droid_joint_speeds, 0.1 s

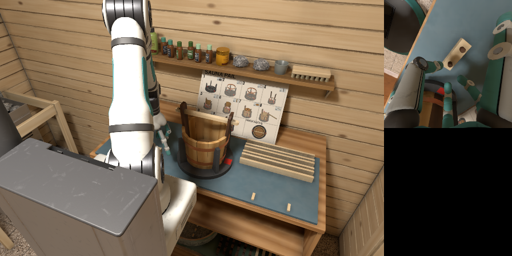R joints -27 33 116 0 31 45, 479 209 91, 0 0 -100, 95 -31 0, 42, tips 0 -29 146, 113 -37 129, 17 24 147, -17 24 146, -112 -36 129. Torso joints 687. Base. Camera -260 -273 819, 73 31 -61, 38 -92 -1

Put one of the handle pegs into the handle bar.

[0.00, 0.14, -0.04, 0.00, -0.10, 0.01, 0.78, 0.000, 0.030, 0.000, 0.000, 0.000, 0.000, -0.019, -0.030, 0.000, 0.020, -0.025, 0.000, 0.000, 0.000, 0.000, 0.000, 0.000, 0.000, 0.00]
